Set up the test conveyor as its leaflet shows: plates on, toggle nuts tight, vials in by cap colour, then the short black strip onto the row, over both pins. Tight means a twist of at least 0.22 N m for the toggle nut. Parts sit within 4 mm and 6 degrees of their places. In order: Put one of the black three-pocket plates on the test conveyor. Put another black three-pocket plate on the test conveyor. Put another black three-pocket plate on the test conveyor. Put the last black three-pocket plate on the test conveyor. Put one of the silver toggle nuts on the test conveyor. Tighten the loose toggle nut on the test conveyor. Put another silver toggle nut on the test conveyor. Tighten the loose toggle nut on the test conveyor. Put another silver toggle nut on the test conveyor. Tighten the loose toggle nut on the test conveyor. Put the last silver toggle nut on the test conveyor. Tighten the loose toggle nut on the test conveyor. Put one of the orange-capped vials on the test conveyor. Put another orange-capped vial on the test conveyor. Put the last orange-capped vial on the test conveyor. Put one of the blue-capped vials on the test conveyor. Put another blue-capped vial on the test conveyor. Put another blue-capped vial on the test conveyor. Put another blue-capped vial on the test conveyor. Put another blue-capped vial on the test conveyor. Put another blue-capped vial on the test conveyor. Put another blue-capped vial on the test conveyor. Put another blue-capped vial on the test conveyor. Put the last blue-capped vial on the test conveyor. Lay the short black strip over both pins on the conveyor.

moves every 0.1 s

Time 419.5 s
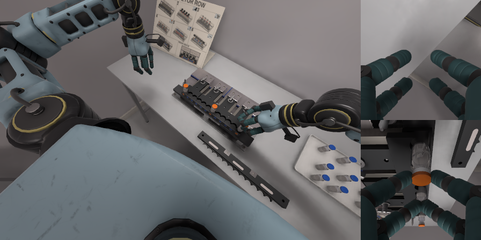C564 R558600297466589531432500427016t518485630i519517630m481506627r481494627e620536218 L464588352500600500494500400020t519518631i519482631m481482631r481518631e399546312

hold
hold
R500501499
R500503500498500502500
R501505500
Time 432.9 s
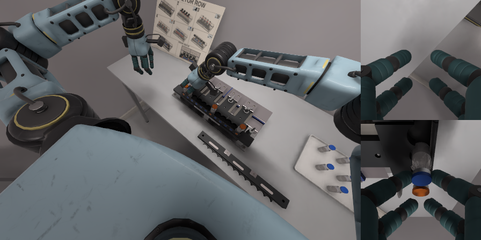C564 R509605343465588533432501427016t518485631i519517631m481511629r481489629e578537270 L464588352501600500494500400020t519518631i519482631m481482631r481518631e400547312

Rt500510496i502485494m500494497r500506497
Rt500507498i502489497m500497499r500503499
Rt500502499i501496499m500501500r500499500
Rt500499500i500501500m500504501r500496501
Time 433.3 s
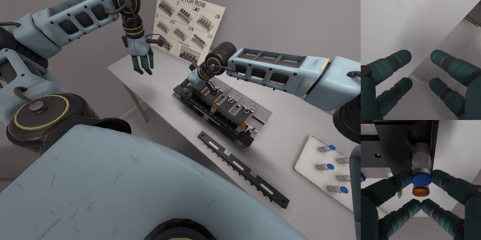C564 R508605343465588533432501427017t518484632i519517631m481508628r481492628e578537270 L464588352501600500494500400020t519518631i519482631m481482631r481518631e400547312

Rt500497500i500503500m500506501r500494501
Rt500495500i500505500m500507501r500493501
Rt501491500i500508500m500511502r500490502
Rt501494500i500504500m500510502r500490502
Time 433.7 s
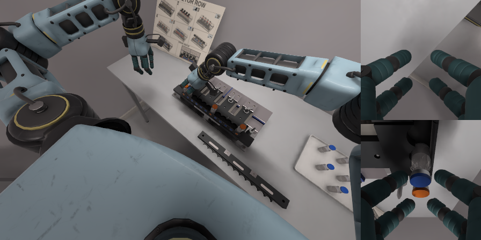C564 R508605343465588533432501427031t518477632i519524632m481517630r481483630e578537270 L464588352501600500494500400020t519518631i519482631m481482631r481518631e400547312

Rt500498500
R501496498i500499500m500504501
R504485497
R510473493499499500500
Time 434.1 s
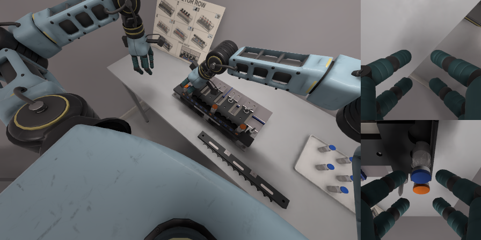C564 R509603343465588533432501427031t518476632i519524632m481522631r481478631e578536269 L464588352501600500494500400020t519518631i519482631m481482631r481518631e400547312

R529475481499498500500m500501500r500499500e528483483
R550484469499497500500
R565493459500496501500
R571498456499496500500
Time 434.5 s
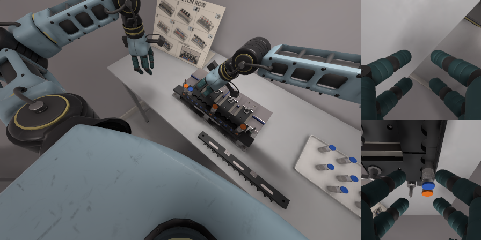C564 R526597333464587532434501425031t518476632i519523632m481523631r481477631e592531261 L464588352501600500494500400020t519518631i519482631m481482631r481518631e400547312

R572499455499496500500
R572500455499496500500
R572500455499496500500
R572501454499496499500
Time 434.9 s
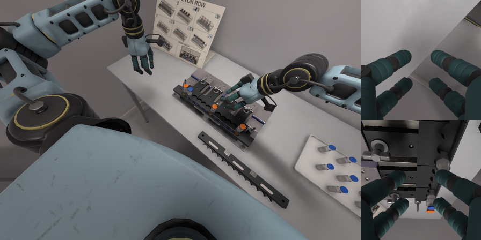C564 R551597318462587531437501422031t518476632i519523632m481523631r481477631e611533241 L464588352501600500494500400020t519518631i519482631m481482631r481518631e400546312

R572501454498496499500e529510437
R572501454499495499500e522511437
R571504455499495500500e516513438
R571508455499496500500
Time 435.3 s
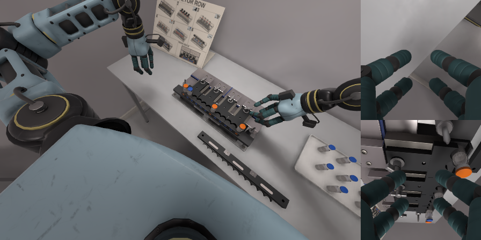C564 R575598303461588529442501419031t518476632i519523632m481523631r481477631e620537218 L464588352501600500494500400020t519518631i519482631m481482631r481518631e399546312

R571512455499496500500
R571514455499496499500
R571515456498496499500
R570516456498496499500
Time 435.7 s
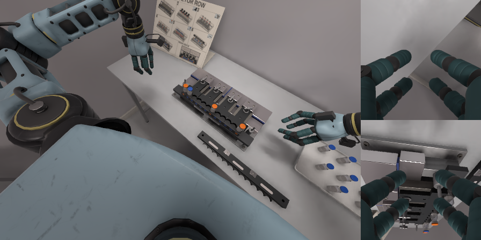C564 R600602289460588527445500416031t518476632i519523632m481523631r481477631e621543200 L464588352501600500494500400020t519518631i519482631m481482631r481518631e399547313

R570516456499496499500
R570516455499496499500
R571516455499496499500
R570516455499496499500
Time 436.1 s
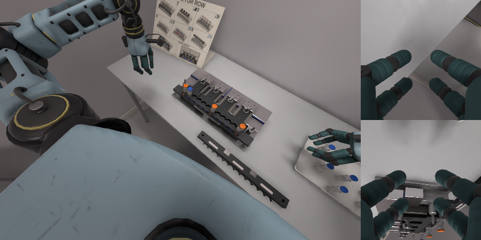C564 R624607274459588524449500414031t518476632i519523632m481523631r481477631e619546191 L464588352501600500494500400020t519518631i519482631m481482631r481518631e399547313

R569516456499496499500e500502499
R565515459499496499500e502501507
R553514466e503501511
R538512475e503502511
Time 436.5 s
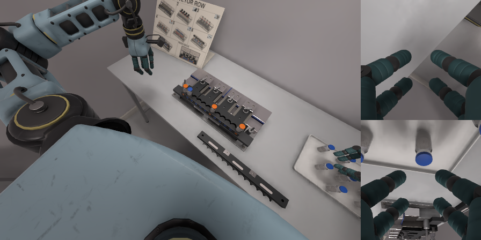C564 R645613261458588522453500412031t518476632i519523632m481523631r481477631e619547192 L464589352500600500494500400020t519518631i519482631m481482631r481518631e399547313

R521508485e502501507
R509504493e501500504
R502501497500499499500
hold
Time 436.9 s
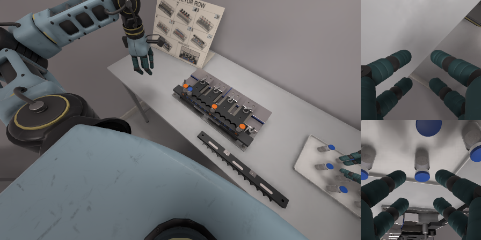C564 R649615259458588522453500412031t518476632i519523632m481523631r481477631e620548193 L464589352500600500494500400020t519518631i519482631m481482631r481518631e399547313

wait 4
R499500500
R498500500
hold
hold
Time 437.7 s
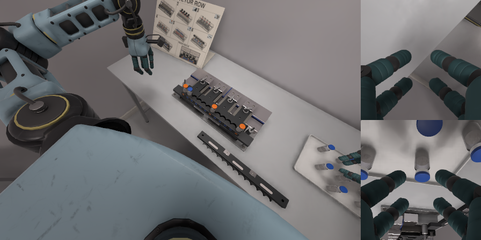C564 R649615259458588522454500411031t518476632i519523632m481523631r481477631e620548193 L464589352500600500494500400020t519518631i519482631m481482631r481518631e399547313

hold
R492502503
R484506507
R480509509
R481510508
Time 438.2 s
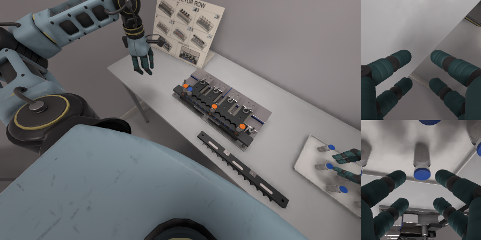C564 R645617261458588522454500411031t518476632i519523632m481523631r481477631e620548192 L464589352500600500494500400020t519518631i519482631m481482631r481518631e399547313

R487511505
R493512502
R497509500
hold
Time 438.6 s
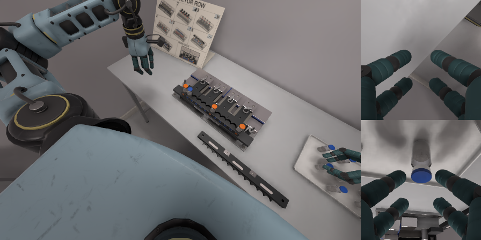C564 R642621262458588522454500411031t518476632i519523632m481523631r481477631e620549193 L464589352500600500494500400020t519518631i519482631m481482631r481518631e399547313

hold
hold
Rt501506499i500494499m500495500r500504500
hold
Rt500506500i500494500m500495500
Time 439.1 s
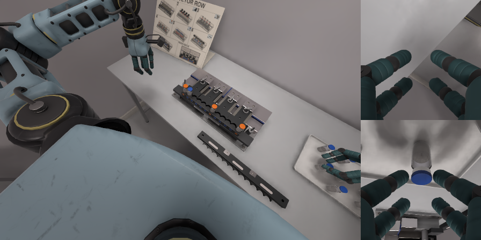C564 R642621262458588522454500411023t519481631i519520631m481520631r481480631e620549193 L464589352500600500494500400020t519518631i519482631m481482631r481518631e399547313

Rt500505500i500495500m500495500r500504500
Rt500499500i500500501m500495500
Rt500499500i500501500m500497500r500504501
Rt500503499i500495498m500497499r500502499
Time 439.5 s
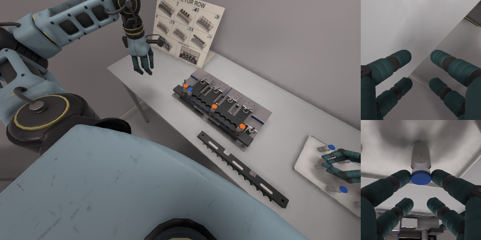C564 R642621262458588522454500411021t519482631i519519632m481515631r481484631e620549193 L464589352500600500494500400020t519518631i519482631m481482631r481518631e399547313

Rt500510497i500487495m500491496r500509496
Rt500514495i500479492m500483493r500516493
Rt500514495i500478491m500483492r500516493
Rt500514494i500478490
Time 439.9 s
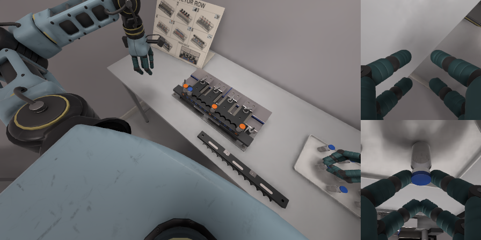C564 R642621262458588522454500411016t519484631i519516631m481505627r481493627e620549193 L464589352500600500494500400020t519518631i519482631m481482631r481518631e399547313

hold
hold
R495485502500501500500
R488471506
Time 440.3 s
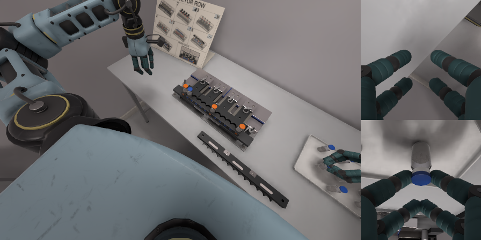C564 R641620263458588522453500412015t519485630i519516631m481505627r481493627e620549192 L464589352500600500494500400020t519518631i519482631m481482631r481518631e399547313

R469464518500502500500
R449467529500503500500
R435470538500503500500
R430471541500504500500e501492509
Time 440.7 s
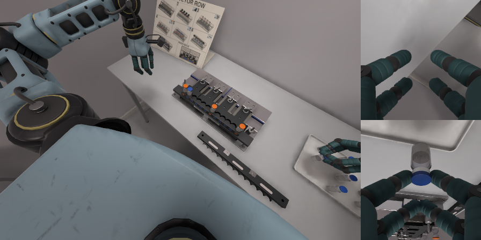C564 R627609271460589523450500413015t519485630i519516631m481505627r481493627e619547189 L464589352500600500494500400020t519518631i519482631m481482631r481518631e399547313

R429471542500504501500e503489516
R429472542500504501500e504486522
R429472541500504501500
R428472541500504501500
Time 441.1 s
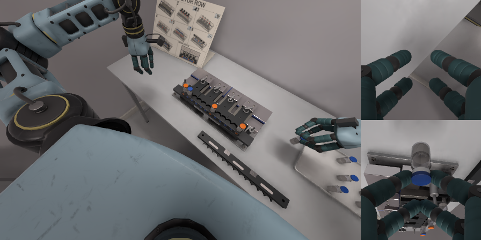C564 R603598286461589524446500416015t519485630i519516631m481505627r481493627e620542196 L464588352500600500494500400020t519518631i519482631m481482631r481518631e400547313

R428474542501504501500
R427477542501504501500
R426483543501504501500
R425487543501504501500
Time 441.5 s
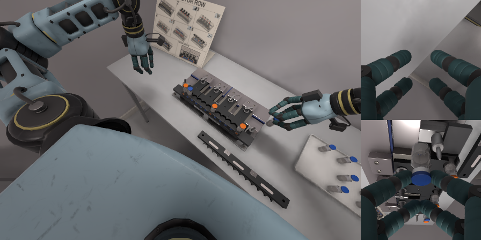C564 R578590301463589526442500418015t519485630i519516631m481505627r481493627e620535213 L464588352500600500494500400020t519518631i519482631m481482631r481518631e400547313

R425491543501504501500e482480566
R425493543501505501500e475480567
R425495543501505501500e467482568
R425497543501505501500e460486566
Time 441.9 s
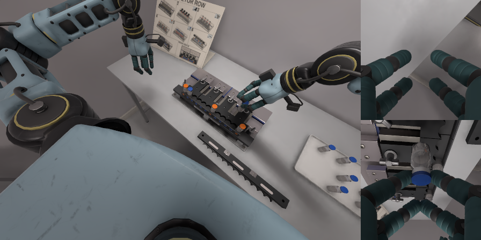C564 R553588316464589528438500422015t519485630i519516631m481505627r481493627e612529236 L464588352500600500494500400020t519518631i519482631m481482631r481518631e400547312

R425498544501504501500
R425499544501504501500
R427499542502504501500
R432502539502504501500
